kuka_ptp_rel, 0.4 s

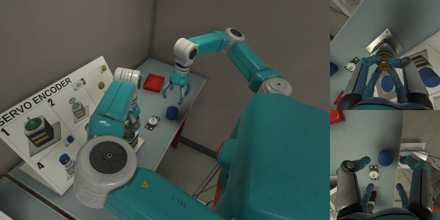R joints 88 69 -67 119 102 -92 -65, 406 -235 139, -1 0 -100, -70 72 1, 84, tips 0 -49 123, 49 0 123, 0 49 123, -49 0 123. L joints 103 27 -82 76 -77 86 165, 493 15 111, 0 0 -100, -8 100 0, 16, tips 0 14 122, 16 0 123, 0 -16 122, -14 0 122. Torso joints 329. Base. Camera 250 383 644, 21 -69 -69, -90 -42 14

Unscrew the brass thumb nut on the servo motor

R: GRIP(83.6)
L: PTP_REL {A1 0.20, A2 -0.19, A3 -0.21, A4 -0.08, A5 -0.13, A6 0.02, A7 1.69}
L: GRIP(1.3)
L: SET_thumb({thumb_x -0.5, thumb_y 14.5, thumb_z 17.0})
L: SET_index({index_x 17.0, index_y 0.0, index_z 31.5})
L: SET_middle({middle_x 0.0, middle_y -16.5, middle_z 29.0})
L: SET_ring({ring_x -16.4, ring_y -0.5, ring_z 26.5})
